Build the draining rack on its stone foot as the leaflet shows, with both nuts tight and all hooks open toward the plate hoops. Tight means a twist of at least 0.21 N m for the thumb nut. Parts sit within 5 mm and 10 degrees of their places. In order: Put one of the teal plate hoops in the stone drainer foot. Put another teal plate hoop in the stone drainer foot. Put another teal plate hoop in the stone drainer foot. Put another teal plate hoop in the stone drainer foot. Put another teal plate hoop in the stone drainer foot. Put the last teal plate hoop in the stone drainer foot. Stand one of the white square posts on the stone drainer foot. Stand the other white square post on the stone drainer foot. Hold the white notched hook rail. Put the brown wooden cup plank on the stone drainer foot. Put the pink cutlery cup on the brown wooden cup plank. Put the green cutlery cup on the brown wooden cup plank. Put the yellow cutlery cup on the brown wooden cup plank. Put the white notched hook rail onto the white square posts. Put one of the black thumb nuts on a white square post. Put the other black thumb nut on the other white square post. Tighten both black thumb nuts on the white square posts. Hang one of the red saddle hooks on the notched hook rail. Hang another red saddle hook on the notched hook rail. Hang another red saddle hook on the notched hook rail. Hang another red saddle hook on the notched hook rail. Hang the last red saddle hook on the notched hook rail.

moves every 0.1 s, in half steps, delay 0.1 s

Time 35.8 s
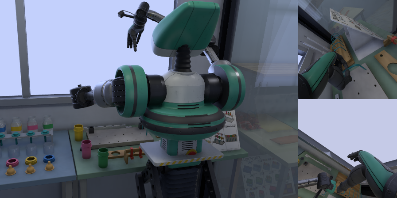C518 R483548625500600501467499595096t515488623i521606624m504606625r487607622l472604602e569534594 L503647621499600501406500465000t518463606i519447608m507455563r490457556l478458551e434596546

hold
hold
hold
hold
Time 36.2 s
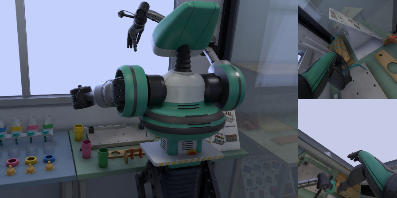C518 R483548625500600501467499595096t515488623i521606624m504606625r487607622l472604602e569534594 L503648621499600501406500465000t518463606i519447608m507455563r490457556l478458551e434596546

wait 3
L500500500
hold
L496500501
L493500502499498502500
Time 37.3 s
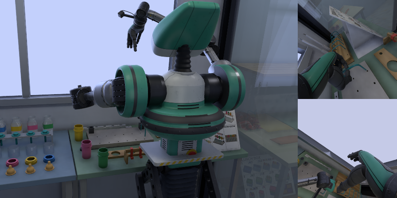C518 R483548625500600501467499595096t515488623i521606624m504606625r487607622l472604602e569534594 L501649622498600501407498464000t518463606i519447608m507455563r490457556l478458551e434596546

L500502500
hold
hold
hold
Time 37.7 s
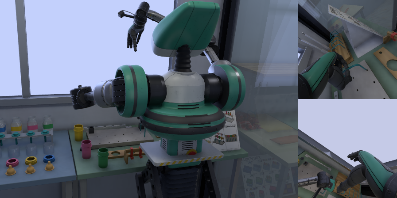C518 R483548625500600501467499595096t515488623i521606624m504606625r487607622l472604602e569534594 L501649622497600501407498464000t518463606i519447608m507455563r490457556l478458551e434596546

hold
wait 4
L499502498501502498500
L499506498499502496500
L499510498
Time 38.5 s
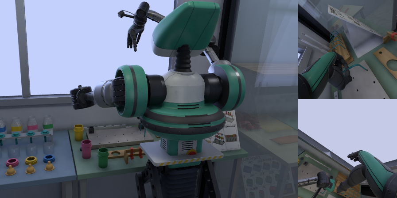C518 R483548625500600501467499595096t515488623i521606624m504606625r487607622l472604602e569534594 L501650622498600501407498465000t518463606i519447608m507455563r490457556l478458551e434597546

L500510500
L500510500
L500510500
L500508500
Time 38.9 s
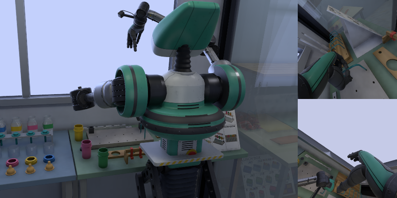C518 R483548625500600501467499595096t515488623i521606624m504606625r487607622l472604602e569534594 L501652622499600500406499465000t518463606i519447608m507455563r490457556l478458551e435598545

L502506501
hold
hold
hold
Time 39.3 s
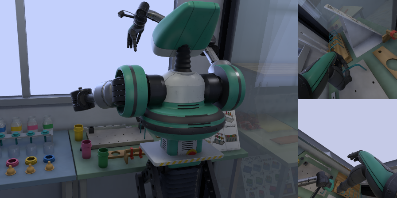C518 R483548625500600501467499595096t515488623i521606624m504606625r487607622l472604602e569534594 L501653622499600500406499465000t518463606i519447608m507455563r490457556l478458551e435599545

L500502500
L500506500
L500514500
L501518498e500500500
L501516498
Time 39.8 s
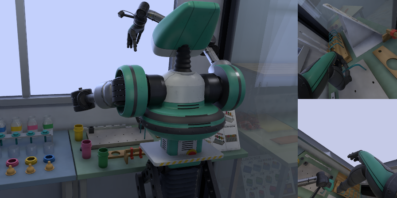C518 R483548625500600501467499595096t515488623i521606624m504606625r487607622l472604602e569534594 L501656622499600500406499465000t518463606i519447608m507455563r490457556l478458551e435599545

L498510499t501496499i501504498
L500504500t500499499i500502499
Lt500501500i500499500
Lt500501500
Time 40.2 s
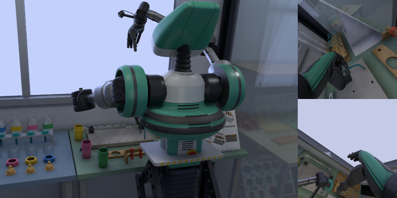C518 R483548625500600501467499595096t515488623i521606624m504606625r487607622l472604602e569534594 L501657622499600500406499465000t518465606i519446608m507455563r490457556l478458551e435599545

Lt500502500i500498500
Lt500503501i500498500
Lt500506500i499493500m500500502r500501501l500501501
Lt500504500i499493499m500501506r500500503l500500503
Lt500501499r500501504l500501504
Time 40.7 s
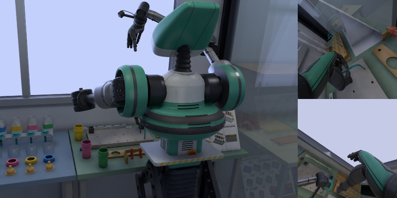C518 R483548625500600501467499595096t515488623i521606624m504606625r487607622l472604602e569534594 L501657622499600500406499465004t518468607i519443608m507455563r490457556l478458551e435599545

Lt500498500m500500506r500503505l501502506
Li500499500m500500506r500502506
Lt500499500m500500502l500500502
Lm500500502r500500502l500500502
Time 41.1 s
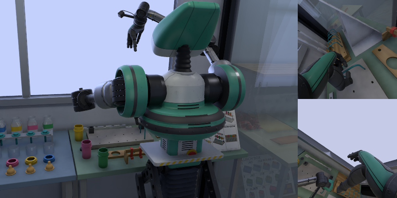C518 R483548625500600501467499595096t515488623i521606624m504606625r487607622l472604602e569534594 L501657622499600500406499465007t518469606i518438607m507456571r490460562l478460557e435599545

Lm500500502r500500502
Ll501501502
L500498500
L500492500
L500484500
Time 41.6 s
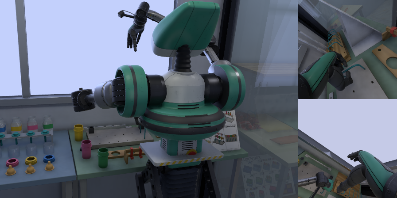C518 R483548625500600501467499595096t515488623i521606624m504606625r487607622l472604602e569534594 L501657622499600500406499465006t518468606i518437608m507457574r490460566l479461560e435599545

L500468500
L501454498500502500500
L501444498
L500444500
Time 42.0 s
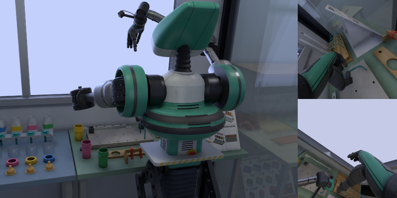C518 R483548625500600501467499595096t515488623i521606624m504606625r487607622l472604602e569534594 L501650622499600500406500465006t518468606i518437608m507457574r490460566l479461560e434596546

L500454500
L498472499
L500486500
L500494500
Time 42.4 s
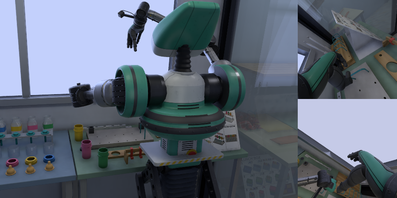C518 R483548625500600501467499595096t515488623i521606624m504606625r487607622l472604602e569534594 L501641622499600500406500465006t518468606i518437608m507457574r490460566l479461560e433594546

hold
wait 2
L502498501
L504496499501498498500
L507492498502498494500
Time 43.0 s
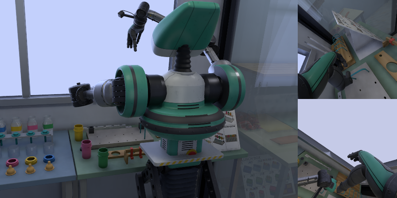C518 R483548625500600501467499595096t515488623i521606624m504606625r487607622l472604602e569534594 L501641622499600500406500465006t518468606i518437608m507457574r490460566l479461560e433593546

L507490498501496490500e499520489
L509484498502496486500e500530485
L509482498503494482500e501536482
L504478499503490480500e500540477
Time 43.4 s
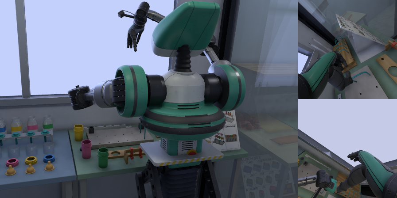C518 R483548625500600501467499595096t515488623i521606624m504606625r487607622l472604602e569534594 L503638622508600502407508463006t518468606i518437608m507457574r490460566l479461560e433599543

L496476499501488480500e501544471
L485474500502486478500e501548465
L475472502504482476500e501550459
L461474500504478478500e500552452
